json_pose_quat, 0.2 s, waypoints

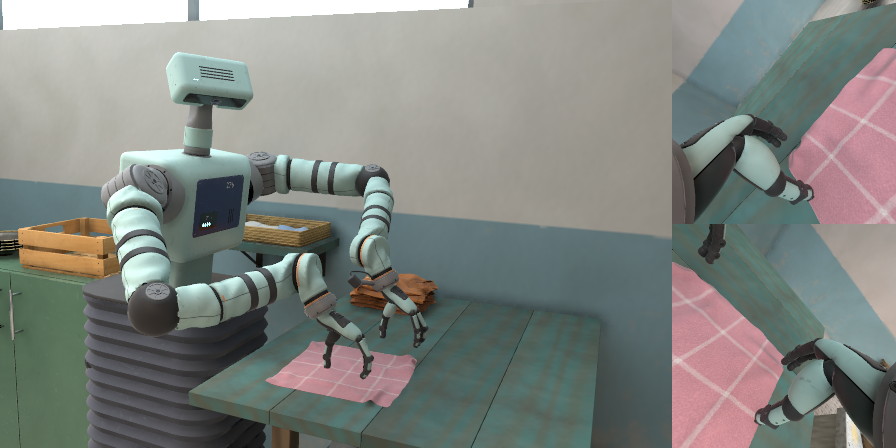R 500 -153 854, -2 0 -100, 100 -2 -2, 66, tips 12 0 104, 17 78 105, 3 79 105. L 540 53 856, -7 0 -100, -100 1 7, 65, tips 13 0 104, 18 -78 106, 3 -78 106. Base. Camera 944 -1212 1324, -40 90 -16, 91 41 3
{"right": {"position": [0.500, -0.153, 0.854], "rotation": [0.005, -0.713, -0.701, 0.006], "gripper": 0.066, "thumb": [0.012, 0.000, 0.104], "index": [0.017, 0.078, 0.105], "middle": [0.003, 0.079, 0.105]}, "left": {"position": [0.540, 0.053, 0.856], "rotation": [0.026, 0.702, -0.711, -0.023], "gripper": 0.065, "thumb": [0.013, 0.000, 0.104], "index": [0.018, -0.078, 0.106], "middle": [0.003, -0.078, 0.106]}, "base": [0.000, 0.000, 0.000]}

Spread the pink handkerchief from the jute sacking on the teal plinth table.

{"right": {"position": [0.487, -0.151, 0.854], "rotation": [0.007, -0.713, -0.701, 0.007], "thumb": [0.012, 0.000, 0.105], "index": [0.017, 0.079, 0.105], "middle": [0.004, 0.078, 0.105]}, "left": {"position": [0.513, 0.051, 0.858], "rotation": [0.018, 0.702, -0.712, -0.015], "index": [0.018, -0.078, 0.105]}}
